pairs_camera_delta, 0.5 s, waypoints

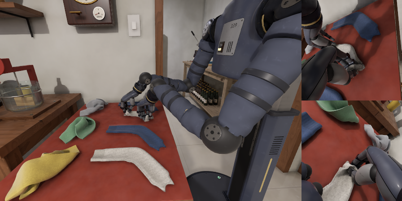R -130 70 812, 1 94 35, -100 2 -2, 0, tips 15 49 120, 16 61 125, 3 57 124, -12 53 121, -28 55 110. L -12 92 744, 2 93 36, 58 28 -76, 0, tips 18 -44 122, 23 -58 126, 4 -54 124, -12 -51 122, -27 -53 109. Base. Camera 1161, -3 -94 -35

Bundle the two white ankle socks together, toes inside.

R: position x=-1 y=-37 z=-23 rotation rx=+0.1 ry=+0.2 rz=-0.5 thumb thumb_x=+5 thumb_y=+25 thumb_z=-15 index index_x=+4 index_y=-24 index_z=-10 middle middle_x=+1 middle_y=-9 middle_z=-4 ring ring_x=+0 ring_y=+0 ring_z=+0 little little_x=+0 little_y=+0 little_z=+0 | L: position x=+2 y=-35 z=-21 rotation rx=-0.5 ry=+0.2 rz=-0.3 thumb thumb_x=+2 thumb_y=-32 thumb_z=-19 index index_x=-4 index_y=+23 index_z=-11 middle middle_x=+0 middle_y=+8 middle_z=-4 ring ring_x=+0 ring_y=+0 ring_z=+0 little little_x=+0 little_y=+0 little_z=+0
